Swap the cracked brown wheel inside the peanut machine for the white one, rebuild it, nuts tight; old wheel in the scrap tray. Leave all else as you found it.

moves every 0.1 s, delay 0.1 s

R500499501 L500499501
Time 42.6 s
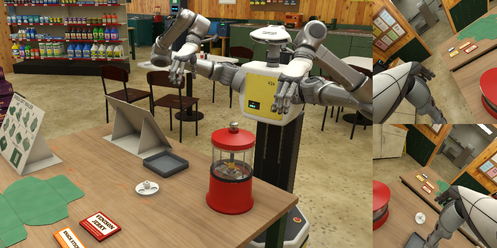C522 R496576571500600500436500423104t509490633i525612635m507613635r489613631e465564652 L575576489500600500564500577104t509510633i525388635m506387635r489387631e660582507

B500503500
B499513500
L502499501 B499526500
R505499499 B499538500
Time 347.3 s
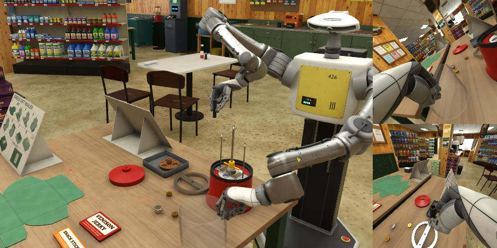C522 R527602558465585460424500565002t516537633i517562635m507548568r489547560e529520623 L528661459466593512588536469000t517457633i526442635m506444635r489453560e637602488

R524491452t502517494e515496449 Lt496462479
R524497453t502517494e515500449 Lt496462479
R523499455t502517494e516502452 Lt496462479
R519499463t502517494e515503461 Lt496462479
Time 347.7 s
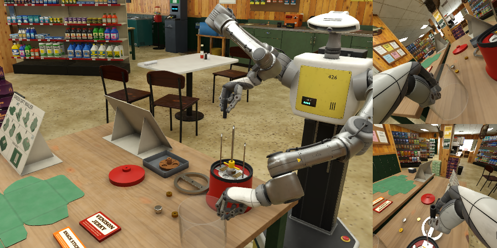C522 R536599538465585460424499565002t516537633i517562635m507548568r489547560e536519602 L528661458466593512588536469000t517457633i526442635m506444635r489453560e638603488

R514499473499499500500t502517494 Lt496462479
R509499485t502517494 Lt496462479
R504500494t502517494 Lt496462479
Rt502517494 Lt496462479
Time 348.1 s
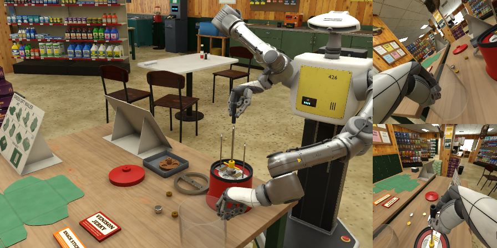C522 R541599528465585460424499565002t516537633i517562635m507548568r489547560e540519595 L528661458466593512588536469000t517457633i526442635m506444635r489453560e638603488

R501499501t502517494 Lt496462479
Rt502517494 Lt496462479
Rt502517494 Lt496462479
Lt496462479
Lt496462479
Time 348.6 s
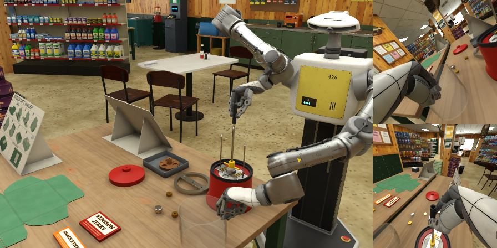C522 R541599528465585460424500565002t516537633i517562635m507548568r489547560e540519595 L528661458466593512588536469000t517457633i526442635m506444635r489453560e638603488

Lt496462479
R501500502 Lt496462479
R501502502 Lt496462479
R500504502501500500500 Lt496462479
R500504501 Lt496462479
R501504501 Lt496462479
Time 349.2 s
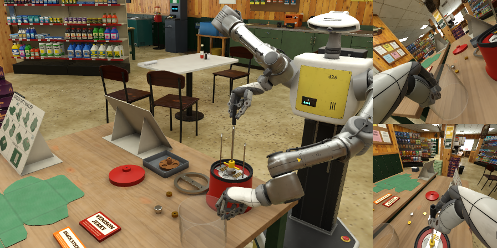C522 R541600528466585460424499565002t516537633i517562635m507548568r489547560e539520594 L528661458466593512588536469000t517457633i526442635m506444635r489453560e638603488

R502504501 Lt496462479
R502504501 Lt496462479
R501504501 Lt496462479
R501503501 Lt496462479
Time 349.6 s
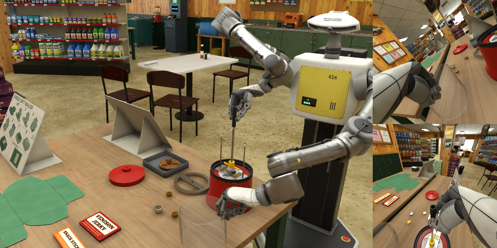C522 R541602528466585460424499565002t516537633i517562635m507548568r489547560e539521593 L528661458466593512588536469000t517457633i526442635m506444635r489453560e638603488

Lt496462479
Lt496462479
R501499501 Lt496462479
Lt496462479
R501503501 Lt496462479
R501512501 Lt496462479
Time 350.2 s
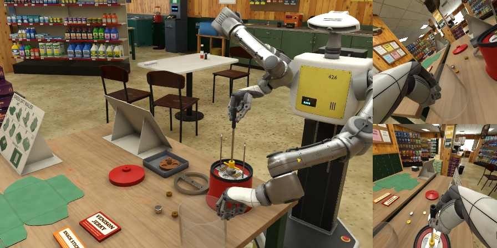C522 R541603528466585460424499565002t516537633i517562635m507548568r489547560e539522593 L528661458466593512588536469000t517457633i526442635m506444635r489453560e638603488

R501523501 Lt496462479
R501533501 Lt496462479
R501540501 Lt496462479
R501543501 Lt496462479
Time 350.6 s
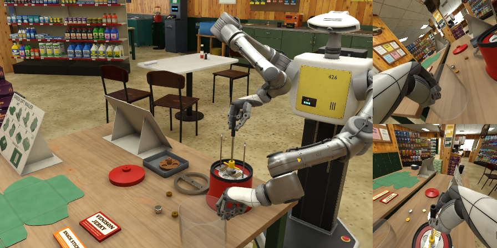C522 R541616528465585460424499565002t516537633i517562635m507548568r489547560e537529587 L528661458466593512588536469000t517457633i526442635m506444635r489453560e638603488

R502543501e498526479 Lt496462479
R502541501 Lt496462479
R501536501 Lt496462479
R501528501 Lt496462479
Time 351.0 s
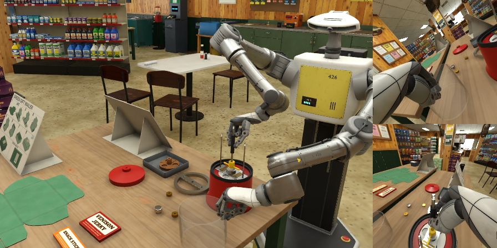C522 R541634528465585460424499565002t516537633i517562635m507548568r489547560e537539579 L528661458466593512588536469000t517457633i526442635m506444635r489453560e638602488

R501519501 Lt496462479
R501511501 Lt496462479
R501506502 Lt496462479
Lt496462479
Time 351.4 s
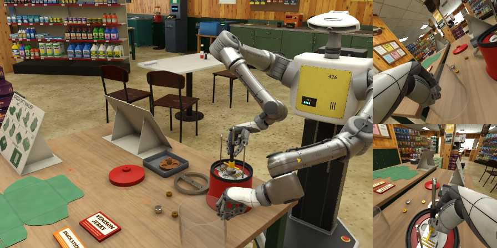C522 R541639528465585460424499565002t516537633i517562635m507548568r489547560e536543577 L528661458466593512588536469000t517457633i526442635m506444635r489453560e638602488

R501500501 Lt496462479
Lt496462479
Lt496462479
Rt501509497i501492497 Lt496462479
Rt500501500i500499500 Lt496462479
Rt500499500i500501500 Lt496462479
Lt496462479
Rt500499500i500501500 Lt496462479
Rt500499500 Lt496462479
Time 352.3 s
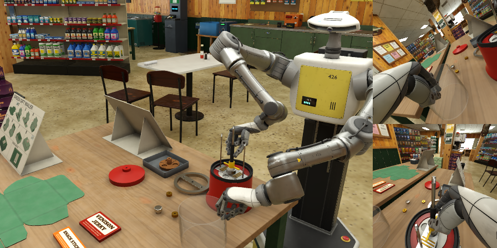C522 R541640528466585460424499565005t516535634i517564635m507548568r489547560e536544577 L528661458466593512588536469000t517457633i526442635m506444635r489453560e638602488

Rt499496500i499504500 Lt496462479
Rt498491500i499510500m500499505r500498505 Lt496462479
Rt499493500i499509500r500497507 Lt496462479
Rm500499508r500498508 Lt496462479
Rr500499506 Lt496462479
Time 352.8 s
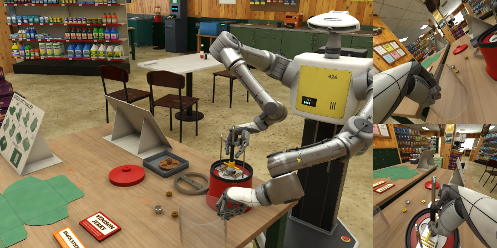C522 R541640528466585460424499565016t515528634i516573635m507547572r489544566e536544577 L528661458466593512588536469000t517457633i526442635m506444635r489453560e638602488

Rm499501504r500499504 Lt496462479
Rm500500502 Lt496462479
Rm500500502r500500501 Lt496462479
Rm500500502r500500501 Lt496462479
Rm500500502 Lt496462479
R501495501m500500502 Lt496462479
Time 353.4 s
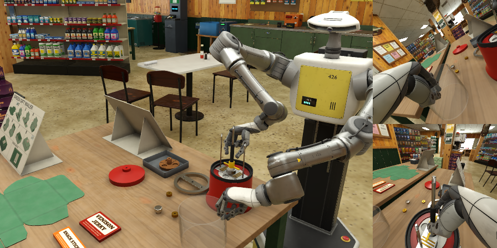C522 R541640528466585460424499565017t515527634i516574635m507547578r489543571e536544577 L528661458466593512588536469000t517457633i526442635m506444635r489453560e638602488

R501488501 Lt496462479
R501478501 L503491503t496462479
R501469501 L503481503t496462479
R501461500 L504467503500498501500t496462479i494522489
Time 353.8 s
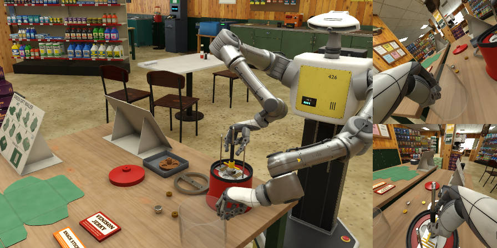C522 R541634528466585460424499565017t515527634i516574635m507547580r489543571e536539580 L527660459466593512588536469000t517457633i526442635m507444635r489453560e639602486

R502456501 L505454505500496501500t496462479
R502453501e504472518 L506445509500493501500t496462479i494521489e528472474
R501453501e505473518 L505442512500490501500t496462479i494520490e527461476
R501458501 L506442514500489501500t496462479m498523484
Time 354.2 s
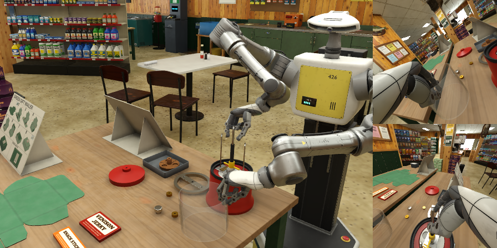C522 R541616528466585460424499564017t515527634i516574635m507547580r489543571e538527588 L529641460465593509590536475000t517457633i527443635m507443635r489453560e652590476

R501467501 L505443515501488501500t496462479i494521489
R497477505500499500500 L505444515501488501500t496462479i495523487
R492489514502497499500 L505444515501488501500t496462479i495524487e511451497
R485496527503495498500 L505444515501488501500t496462479i495522488e510458500
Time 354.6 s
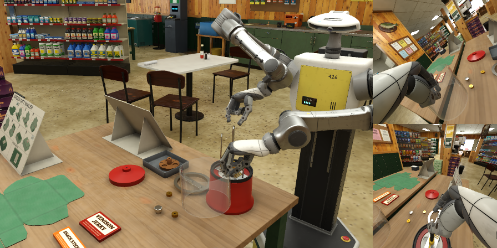C522 R541605529466585460423499564017t515527634i516574635m507547580r489543571e538522593 L530621465464593504593536489000t517457633i525442635m506444635r489453560e658574472

R479498538505492497500 L505443515501488501500t496462478i494521489e508469501
R475498546506491496500 L505443515501488501500t496462479e506476502
R473498548507490496500 L505442515500488501500t496462479e503475504
R474501548507490496500 L506447519500487501500t496462479e500474506
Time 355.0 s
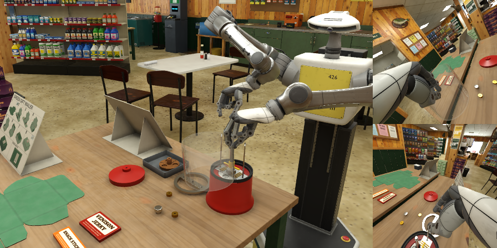C522 R532604545475590463416499554017t515527634i516574635m507547580r489543571e529521619 L532596471464593497593536507000t517457633i526443635m507443635r489453560e663556472

R474505547507490496500 L509452528500486501500t496462479e500477506
R475511546508490496500 L513463538500486501500t496462479e499481506
R477518543508490497500 L516477546500486501500t496462479
R478523541508490498500 L518489552500487500500t496462479
